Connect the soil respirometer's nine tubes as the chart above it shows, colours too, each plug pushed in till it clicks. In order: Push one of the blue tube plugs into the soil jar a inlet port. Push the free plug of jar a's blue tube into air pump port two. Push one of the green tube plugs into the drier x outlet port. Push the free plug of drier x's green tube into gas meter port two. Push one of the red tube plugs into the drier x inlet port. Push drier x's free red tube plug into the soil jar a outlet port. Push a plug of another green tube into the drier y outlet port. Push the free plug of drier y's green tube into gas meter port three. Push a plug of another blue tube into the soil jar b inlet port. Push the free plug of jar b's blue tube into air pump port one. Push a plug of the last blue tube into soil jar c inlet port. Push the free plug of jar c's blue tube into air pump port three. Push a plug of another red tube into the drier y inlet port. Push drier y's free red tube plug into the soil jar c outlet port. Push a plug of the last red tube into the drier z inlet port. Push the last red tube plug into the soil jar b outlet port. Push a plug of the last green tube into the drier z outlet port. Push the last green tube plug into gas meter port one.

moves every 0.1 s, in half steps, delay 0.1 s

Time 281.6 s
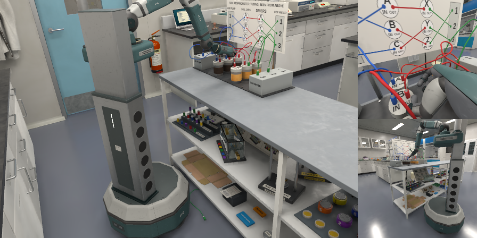C526 R571628730521568570597497474015t518525607i517568607m506543574e498518680

R434472416501508502500
R418482419498506501500
R417494417489502499500
R422504413477496499500
R436512411466490498500
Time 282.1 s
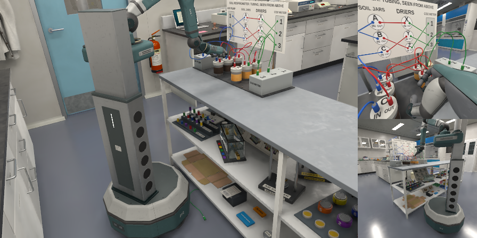C526 R552622706525572565595495469015t518525607i517568607m506543574e494503671

R449518411457486497500
R461520416453482498500
R470520419452480501500
R475520422453478504500
R478522423456478506500
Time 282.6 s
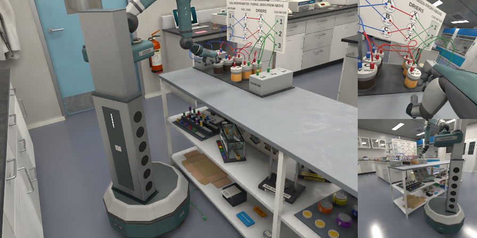C526 R541628682519592535598484489015t518525607i517568607m506543574e494498662

R478522425456476506500
R478520425458476505500
R479518427461476508500
R482518430463478510500
R486516442471480507500
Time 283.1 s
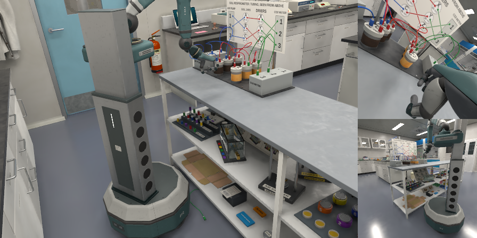C526 R534634661509600500598491516015t518525607i517568607m506543574e494496652

R487514452477484505500
R490510463483488505500
R493506473487492506500
R497502484492494502500
hold
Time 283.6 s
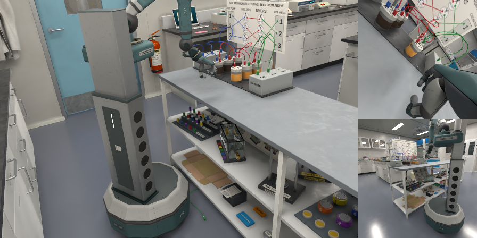C526 R531636650505599484596499528015t518525607i517568607m506543574e495496647

hold
hold
B497500500
B488500500
B475500500
B462500500
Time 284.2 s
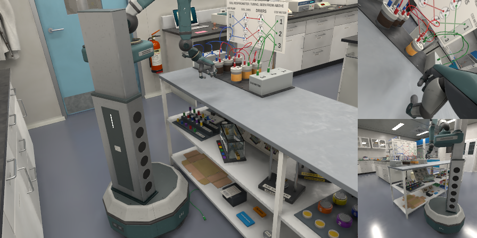C526 R530637648505598482596500530015t518525607i517568607m506543574e494496645

B452500500
B444500500
B439500500
B437500500
B438500500
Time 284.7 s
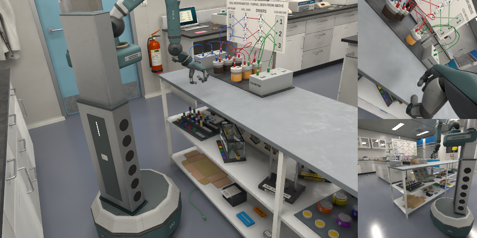C526 R515636626506598482596500529015t518525607i517568607m506543574e479496623

B442500500
B449500500
B459500500
B470500500
B483500500
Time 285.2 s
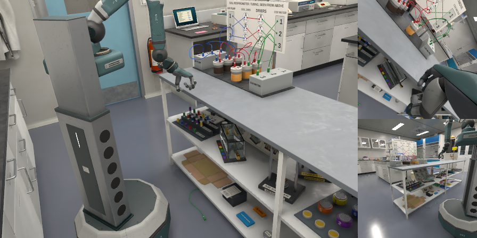C526 R498636602506598483596500529015t518525607i517568607m506543574e462496599

hold
hold
B500500500
R499502498
R499506498e500508500
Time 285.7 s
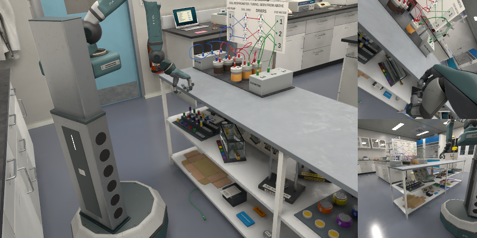C526 R495637599506598482596500529015t518525607i517568607m506543574e459496595

R501514502e498514501
R501522502e498522501
R500526500e500528500
R499532498e500534500
R500540500e500540500
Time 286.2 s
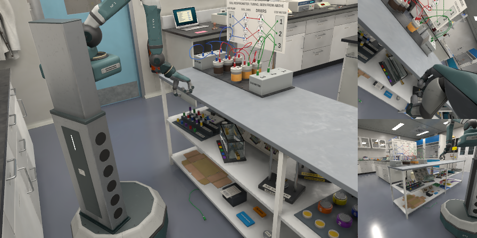C526 R495641599506598482596500529015t518525607i517568607m506543574e459501595

R500546500e502544499
R500548500e506548500
R500546500e506546500
R500544500e504544501
R500540500e500540500
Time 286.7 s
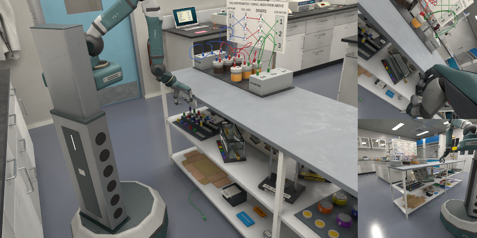C526 R495653598506598482596500529015t518525607i517568607m506543574e460513595

R500538500e498538501
R500538500e498538501
R500540500e500540500
R500538500e500540500
R500536500e498538501
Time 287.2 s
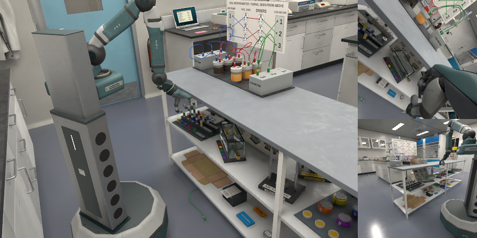C526 R495665599506598482596500529015t518525607i517568607m506543574e461524595

R500540500e500540500
R500540500e500540500
R500540500e500540500
R500538500e498538501
R500542500e500542500
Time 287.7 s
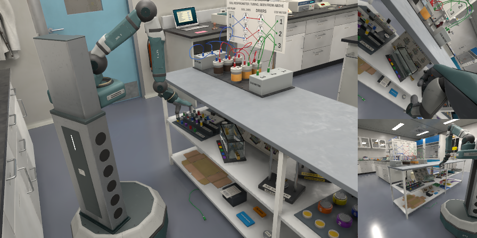C526 R495675599506598482596500529015t518525607i517568607m506543574e460535595

R500542500e500542500
R500544500e502544499
R500542500e500542500
R500540500e498540501
R500542500e500542500
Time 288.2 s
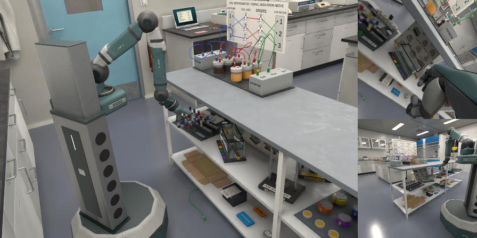C526 R495687599506598482596500529015t518525607i517568607m506543574e461547595

R500542500e500542500
R500540500e498540501
R498540501e500542500
R498540501e500540500
R500540500e500540500
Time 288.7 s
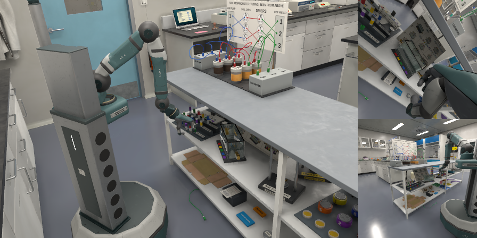C526 R495698599506598482596500529015t518525607i517568607m506543574e460558595

R502540499e500540500
R500540500e500540500
R500540500e500540500
R500540500e500540500
R500540500e500540500
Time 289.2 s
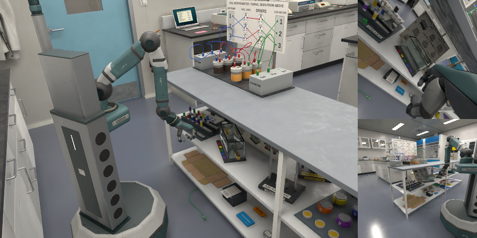C526 R495709599506598482596500530015t518525607i517568607m506543574e460569595

R500540500e500540500
R500538500e498538501
R500542500e500542500
R500542500e500542500
R500540500e500540500
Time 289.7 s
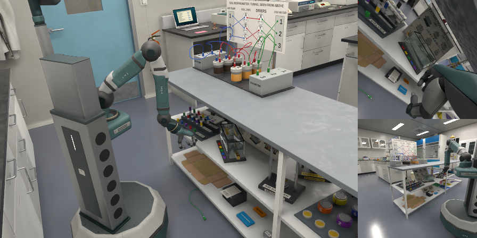C526 R495720599506598482596500530015t518525607i517568607m506543574e460580595

R500538500e500538500
R500538500e500538500
R500538500e498538501
R500534500e494534500
R500528500e491528499
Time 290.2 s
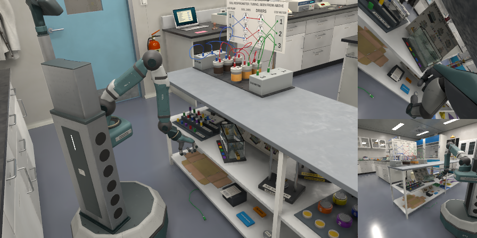C526 R495731599506598482596500529015t518525607i517568607m506543574e460591595

R500522500e494522500
R500514500e498514501
R500508500
hold
hold
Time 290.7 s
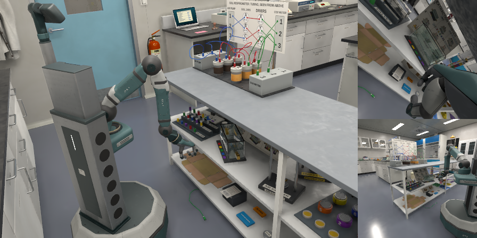C526 R495736599506598482596500530015t518525607i517568607m506543574e459596595

hold
R500504500
R500510500e500510500
R500520500e498520501
R500528500e498530501
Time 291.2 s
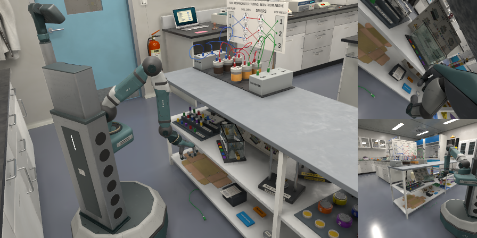C526 R495738599506598482596500530015t518525607i517568607m506543574e459597595

R500538500e500538500
R500546500e504546501
R500552500e508550499
R500550500e506550500
R500544500e502544499
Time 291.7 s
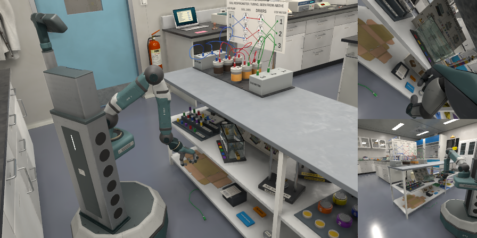C526 R495750599505598482596500529015t518525607i517568607m506543574e460608595

R500540500e500540500
R500538500e498538501
R500540500e498540501
R500542500e500542500
R500544500e502544499
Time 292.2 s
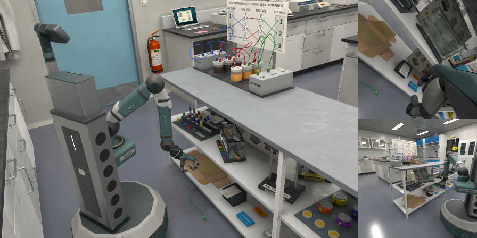C526 R495761599506598482596500530015t518525607i517568607m506543574e460619595

R500540500e500540500
R500540500e500540500
R500538500e498538501
R500540500e498540501
R500542500e500542500
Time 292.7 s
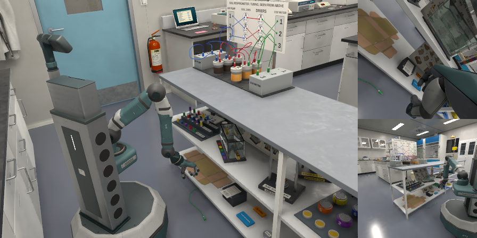C526 R495772599506598482596500530015t518525607i517568607m506543574e460631595

R500542500e500542500
R500540500e500542500
R500540500e500540500
R500540500e500540500
R500540500e500540500
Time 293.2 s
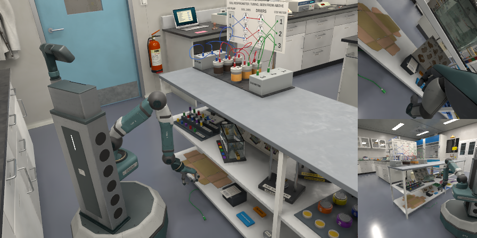C526 R495784599506598482596500530015t518525607i517568607m506543574e460642595

R500538500e498538501
R500530500e491530499
R500518500e491520499
hold
R500502500
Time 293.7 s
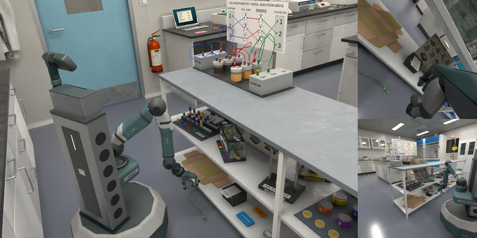C526 R495791599506598482596500530015t518525607i517568607m506543574e459651595

hold
hold
hold
R503514501t500502500i500499500
R506530500t500504499i500496499m500500498
R511546501t500502499i500498499m500501500
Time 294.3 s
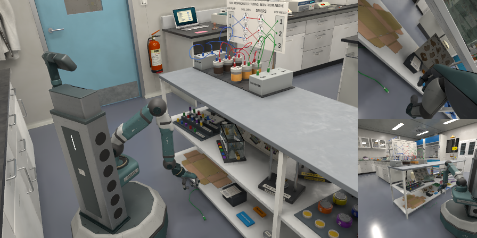C526 R495792599506598482596500530015t518526607i517568607m506543574e460652595

R513558502t500505499i500496499m500500498
R518572503t500499500i500501501m500500501
R520582504
R520586504
R522586504
